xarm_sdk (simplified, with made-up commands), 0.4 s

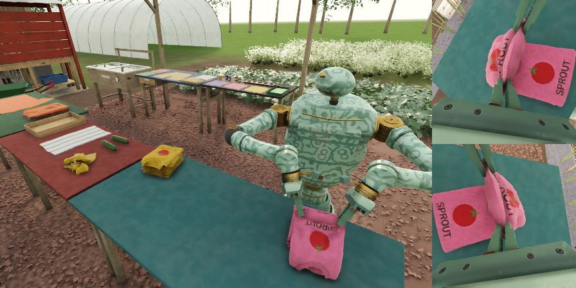R 569 -65 163, 35 40 -85, 93 -6 36, 7. L 568 64 166, 36 -41 -84, -93 -8 -36, 7. Base. Camera 1249 -107 786, -81 -35 -48, -39 92 -2
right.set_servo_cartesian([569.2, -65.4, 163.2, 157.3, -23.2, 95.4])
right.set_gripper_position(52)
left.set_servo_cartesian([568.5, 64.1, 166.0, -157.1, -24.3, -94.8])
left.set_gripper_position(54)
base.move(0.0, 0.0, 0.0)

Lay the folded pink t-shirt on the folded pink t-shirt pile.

right.set_servo_cartesian([551.1, -65.4, 149.0, 155.3, -23.3, 95.6])
right.set_gripper_position(44)
left.set_servo_cartesian([549.7, 63.9, 151.3, -154.5, -24.1, -95.3])
left.set_gripper_position(45)
base.move(-0.1, 0.1, 0.0)
